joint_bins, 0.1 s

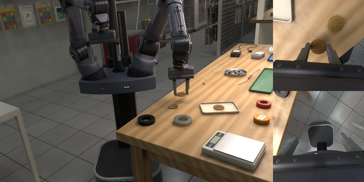R joints -43 34 -10 78 -11 81 37, 445 9 236, 0 0 -100, 0 -100 0, 110. L joints 11 25 -7 104 -22 48 -2, 431 341 47, 0 0 -100, 0 -100 0, 44. Torso joints 513. Camera 1509 205 495, -93 -6 -37, -3 100 -9

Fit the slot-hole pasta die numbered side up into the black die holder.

128 128 128 128 128 128 128 255 127 130 131 126 127 130 122 88 128
